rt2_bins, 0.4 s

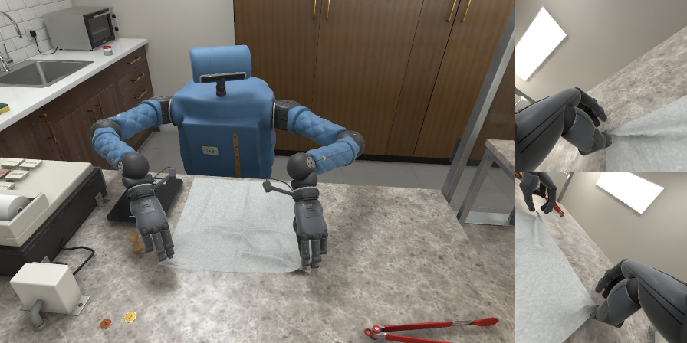R 772 -23 941, 20 13 -97, 83 51 24, 24, tips 17 27 124, 25 67 124, 6 67 125, -13 40 66. L 761 322 941, 23 6 -97, -94 -25 -24, 23, tips 17 -27 124, 25 -67 125, 6 -67 124, -13 -40 66. Camera 1308 266 1552, -82 -9 -56, -11 99 0

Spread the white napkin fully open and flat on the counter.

0 108 129 162 124 138 109 182 128 128 128 128 128 128 128 128 128 128 128 128 113 127 162 126 140 111 182 128 128 128 128 128 128 128 128 128 128 128 128
